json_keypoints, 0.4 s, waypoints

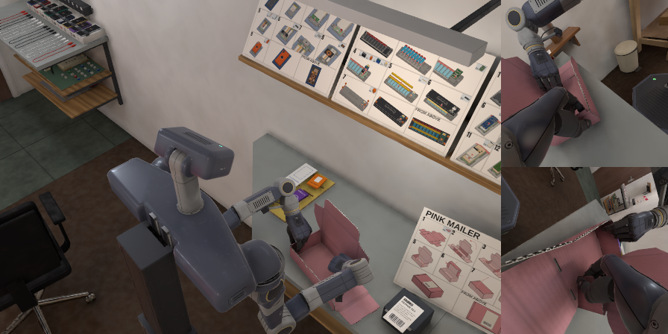R 498 -152 21, 44 0 -90, -13 99 -7, 0, tips 27 54 117, 18 60 125, 4 50 122, -12 55 122, -26 56 109. L 444 48 42, -7 1 -100, 13 99 1, 0, tips 15 -41 124, 16 -61 124, 6 -46 62, -10 -43 56, -22 -42 51. Base. Camera -369 -809 1545, 44 59 -68, 78 -63 -5
{"right": {"points": [445.0, -151.0, 128.8, 499.4, -161.5, 21.9, 496.8, -141.7, 20.4], "thumb": [26.7, 54.0, 117.4], "index": [17.7, 59.8, 124.9], "middle": [4.5, 50.3, 121.5], "ring": [-12.1, 54.7, 121.7], "little": [-26.3, 56.3, 108.9]}, "left": {"points": [452.7, 45.8, 161.8, 445.3, 57.5, 42.2, 442.7, 37.7, 42.1], "thumb": [14.7, -40.8, 124.4], "index": [15.6, -60.9, 124.0], "middle": [6.4, -45.6, 61.8], "ring": [-10.5, -43.2, 56.1], "little": [-21.9, -41.8, 51.1]}, "base": [0.0, 0.0, 0.000]}

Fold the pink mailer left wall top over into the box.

{"right": {"points": [443.6, -150.3, 116.9, 496.9, -161.0, 9.4, 494.2, -141.3, 8.0], "thumb": [21.7, 76.8, 100.9], "index": [19.4, 34.9, 113.6], "middle": [4.7, 48.5, 120.3], "ring": [-12.1, 54.6, 121.7], "little": [-26.5, 56.4, 108.9]}, "left": {"points": [450.9, 44.6, 140.2, 442.5, 55.8, 20.6, 439.9, 36.0, 20.6], "thumb": [17.9, -65.4, 113.5], "index": [19.0, -42.6, 117.0], "middle": [6.4, -44.5, 62.9], "ring": [-10.7, -43.4, 55.8], "little": [-21.5, -41.8, 50.9]}}
